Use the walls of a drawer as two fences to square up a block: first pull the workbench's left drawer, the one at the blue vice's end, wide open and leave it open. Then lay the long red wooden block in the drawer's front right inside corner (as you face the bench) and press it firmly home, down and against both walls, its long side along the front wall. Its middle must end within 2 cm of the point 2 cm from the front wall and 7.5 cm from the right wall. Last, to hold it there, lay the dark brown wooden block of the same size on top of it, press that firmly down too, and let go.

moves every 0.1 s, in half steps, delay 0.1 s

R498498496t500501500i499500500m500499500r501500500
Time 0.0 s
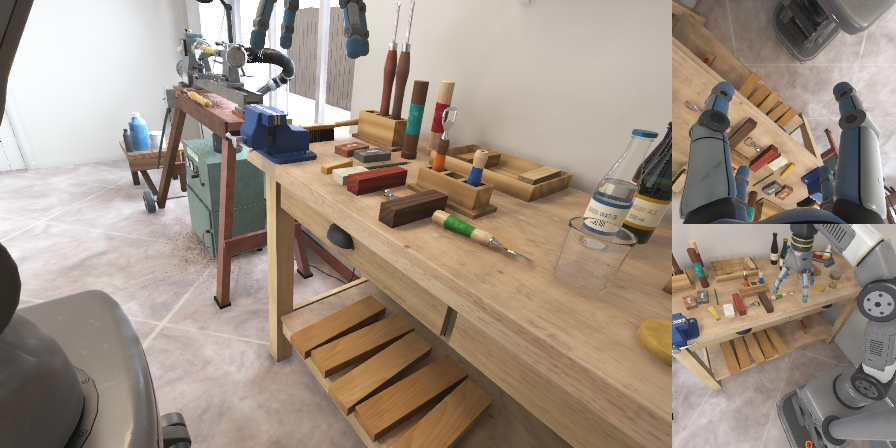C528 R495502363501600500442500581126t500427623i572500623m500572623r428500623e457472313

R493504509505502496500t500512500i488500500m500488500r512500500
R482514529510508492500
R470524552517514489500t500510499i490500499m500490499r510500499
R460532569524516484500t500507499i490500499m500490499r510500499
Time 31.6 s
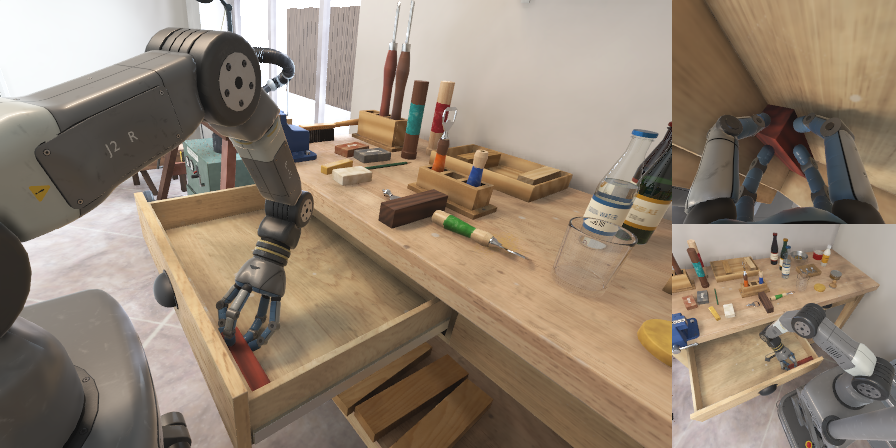C528 R470607349474573437592500462040t500471624i520500621m500524623r475500623e466512346

Rt500509497
R501502491i498500500m500493498
R499502487m500492497
R498502484
R496504480
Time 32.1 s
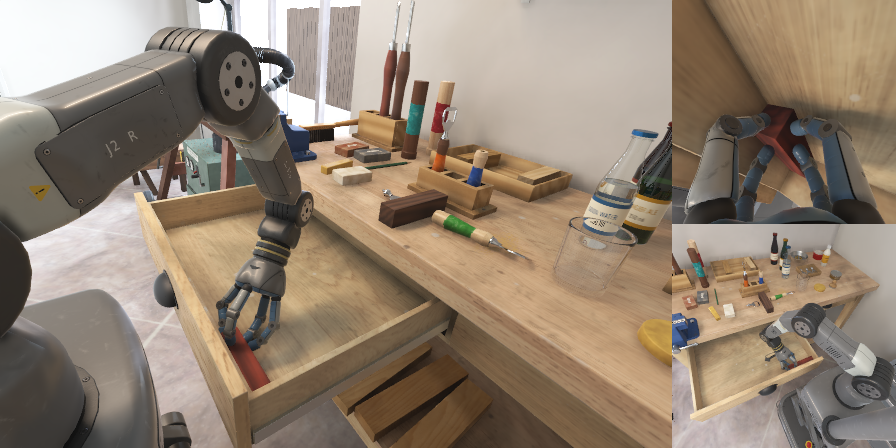C528 R470607349474573437592500462039t500471624i519500621m500524623r475500622e466512346

R495508478
R497512477
R498514479i498500499r508500498
hold
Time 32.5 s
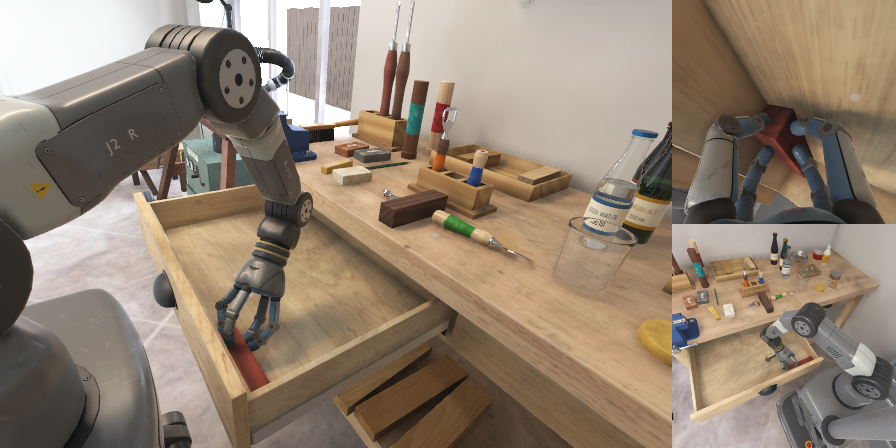C528 R470607348474574437592500462039t500471624i519500621m500523622r475500622e466511346

R496516480
hold
hold
hold
hold
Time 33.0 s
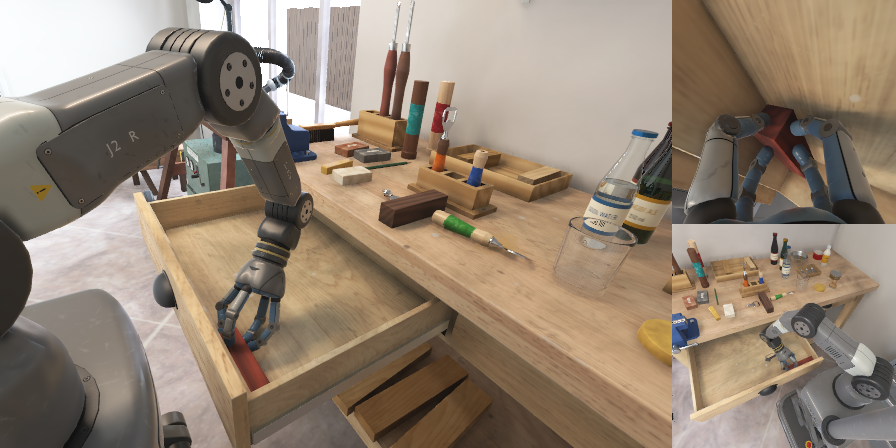C528 R470608348474573437592500462039t500471623i519500620m500523622r475500622e466512346

hold
R498504486t500508498i500500501m500495499r506500499
R502492495t500499499i510500502m500505500r497500501
R504478505503490501500t500489500i521500503m500516501r485500502
R510464518505480502500t500487500i523500502m500520501r481500501
R511456526509472501500t500488500m500516501
R515452531510466502500t500494500r492500500
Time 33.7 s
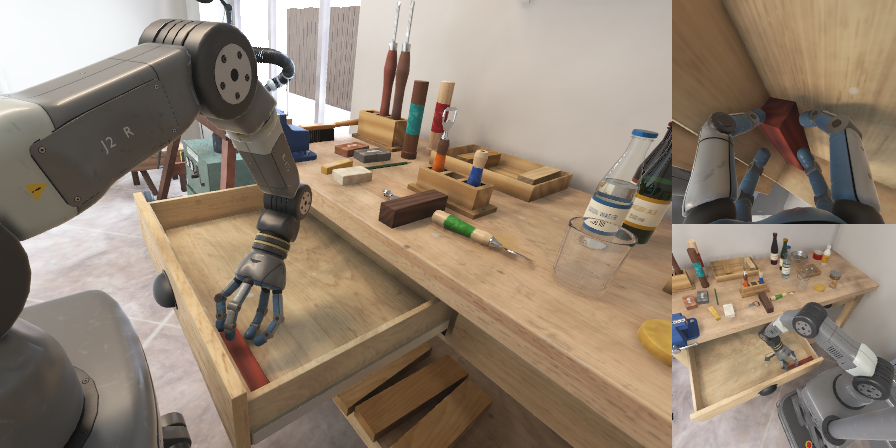C528 R472602351479574436596502471065t500460623i538500624m500538623r462500623e464508346

R521448530510464504500
R529444529510464504500
R534440529510462504500
R536438528510462504500
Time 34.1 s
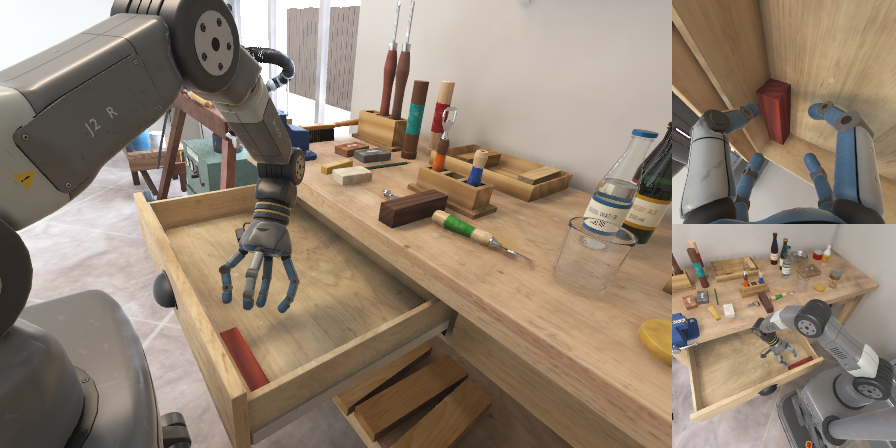C528 R477593357492578439600505494074t500456623i543500623m500543623r457500623e461503345

R536440528510464502500
R534440529510464502500
R534440529510462504500
R536440528510462504500
